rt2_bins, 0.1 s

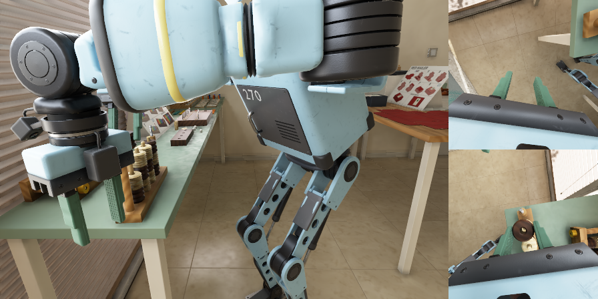R 528 53 969, 19 35 -92, 89 -46 1, 41. L 602 301 911, 1 0 -100, -84 -54 -1, 46. Base. Camera 580 646 1109, -43 -85 -32, -88 47 -5

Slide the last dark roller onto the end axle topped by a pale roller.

0 128 128 123 128 128 128 189 128 128 128 128 128 128 149 128 128 128
